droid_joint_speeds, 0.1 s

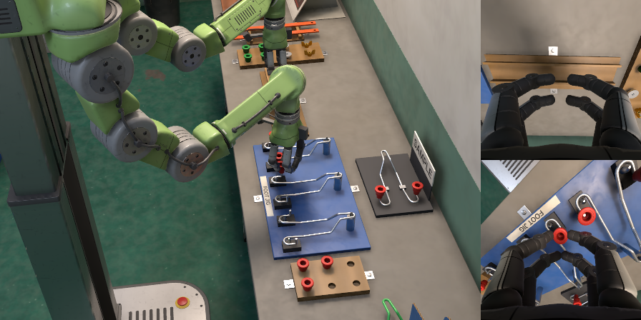R joints -31 12 19 76 129 136 106, 470 37 74, 0 0 -100, 58 81 0, 18, tips 18 -17 146, 18 17 146, -18 7 142, -18 -7 142. L joints 29 14 26 69 126 140 6, 498 429 108, 0 0 -100, 1 100 0, 16, tips 19 16 130, 18 -16 131, -18 -16 131, -18 16 131. Torso joints 779. Base. Camera 261 -1222 1179, 5 76 -65, 99 -11 -4

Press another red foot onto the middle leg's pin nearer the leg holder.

[0.00, 0.00, -0.01, 0.00, 0.01, -0.01, 0.01, 0.97, 0.000, 0.000, 0.000, 0.000, 0.000, 0.000, 0.000, 0.000, 0.000, 0.000, 0.000, 0.000, 0.00, 0.01, -0.01, -0.01, 0.00, 0.00, 0.00, 0.87, 0.000, 0.000, 0.000, 0.000, 0.000, 0.000, 0.000, 0.000, 0.000, 0.000, 0.000, 0.000, -0.001, 0.000, 0.000, 0.00]
